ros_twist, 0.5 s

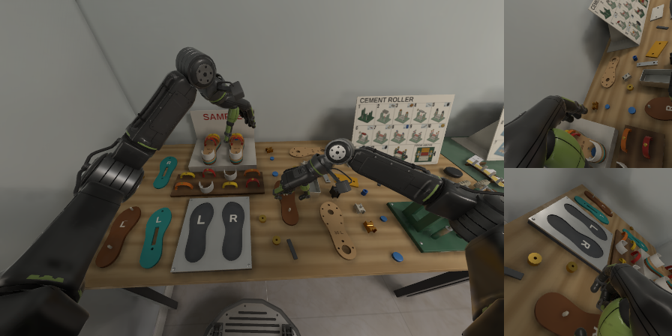R 444 -125 66, 0 0 -100, -2 100 0, 36, tips 15 12 111, 15 81 112, 6 43 75, -9 40 66, -21 39 60. L 574 43 249, 0 1 -100, -76 65 1, 96, tips 15 12 123, 21 -106 124, 4 -106 125, -13 -107 122, -28 -104 102. Base. Head 1 44. Camera 108 -3 543, 71 1 -70, 2 -100 0

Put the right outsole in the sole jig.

right_twist: {linear: {x: -0.003, y: 0.003, z: 0.002}, angular: {x: 0.00, y: 0.00, z: 0.00}}
right_gripper: {position: 0.036}
right_thumb: {thumb_x: 0.000, thumb_y: 0.000, thumb_z: 0.000}
right_index: {index_x: 0.000, index_y: 0.000, index_z: 0.000}
right_middle: {middle_x: 0.000, middle_y: 0.000, middle_z: 0.000}
right_ring: {ring_x: 0.000, ring_y: 0.000, ring_z: 0.000}
right_little: {little_x: 0.000, little_y: 0.000, little_z: 0.000}
left_twist: {linear: {x: -0.004, y: 0.004, z: 0.002}, angular: {x: 0.00, y: 0.00, z: 0.00}}
left_gripper: {position: 0.096}
left_thumb: {thumb_x: 0.000, thumb_y: 0.000, thumb_z: 0.000}
left_index: {index_x: 0.000, index_y: 0.000, index_z: 0.000}
left_middle: {middle_x: 0.000, middle_y: 0.000, middle_z: 0.000}
left_ring: {ring_x: 0.000, ring_y: 0.000, ring_z: 0.000}
left_little: {little_x: 0.000, little_y: 0.000, little_z: 0.000}
cmd_vel: {linear: {x: 0.070, y: -0.076}, angular: {z: 0.117}}
head: {pan: 0.00, tilt: 0.00}
